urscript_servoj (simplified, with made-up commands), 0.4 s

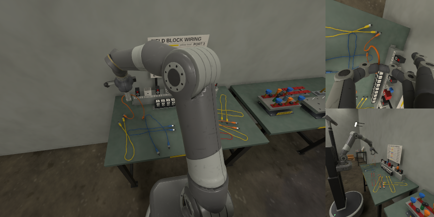R joints -10 26 24 88 -39 61 16, 655 280 290, 32 4 -95, 93 16 32, 0, tips 0 -13 159, 30 95 177, 0 6 161, -30 95 177. Torso joints 796. Base. Head -8 47. Camera 19 146 815, 67 -9 -73, -14 -99 0
servoj([-0.1767, 0.4556, 0.4195, 1.5394, -0.6788, 1.0676, 0.2719])
rq_move(255)
set_thumb([0.000, -0.013, 0.159])
set_index([0.030, 0.095, 0.177])
set_middle([0.000, 0.006, 0.161])
set_ring([-0.030, 0.095, 0.177])
set_torso([0.796])
set_base([0.000, 0.000, 0.0000])
set_head([-0.1379, 0.8216])

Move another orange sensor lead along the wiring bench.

servoj([-0.2176, 0.4128, 0.4053, 1.7787, -0.6771, 0.9283, 0.4305])
set_thumb([0.000, 0.003, 0.148])
set_index([0.030, 0.094, 0.177])
set_middle([0.000, -0.018, 0.143])
set_ring([-0.030, 0.094, 0.177])
set_base([0.000, 0.000, -0.0004])
